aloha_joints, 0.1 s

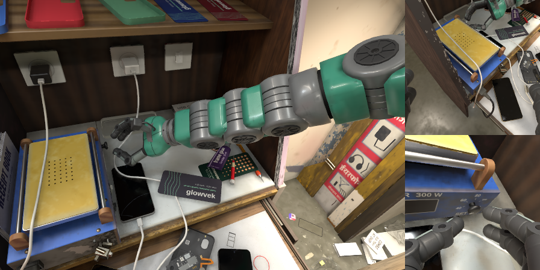R joints -35 12 36 24 68 3 -90, 739 69 61, 56 65 -51, 82 -36 45, 21, tips 0 -18 144, 12 19 146, -12 19 146. L joints 32 3 19 27 11 20 -8, 511 345 256, 45 -58 -68, -80 -60 -1, 126, tips 0 75 145, 12 -74 147, -12 -74 147. Camera 299 137 507, 60 -42 -68, -48 -87 12
[0.560, 0.056, 0.329, 0.472, 0.198, 0.357, -0.136, 1.00, 0.000, 0.075, 0.145, 0.012, -0.074, 0.147, -0.012, -0.074, 0.147, -0.610, 0.211, 0.636, 0.423, 1.182, 0.049, -1.574, 0.16, 0.000, -0.018, 0.144, 0.012, 0.019, 0.146, -0.012, 0.019, 0.146]

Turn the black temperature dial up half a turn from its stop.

[0.560, 0.056, 0.329, 0.472, 0.198, 0.358, -0.136, 1.00, 0.000, 0.075, 0.145, 0.012, -0.074, 0.147, -0.012, -0.074, 0.147, -0.607, 0.229, 0.624, 0.425, 1.548, 0.079, -1.974, 0.16, 0.000, -0.017, 0.144, 0.012, 0.017, 0.146, -0.012, 0.017, 0.146]
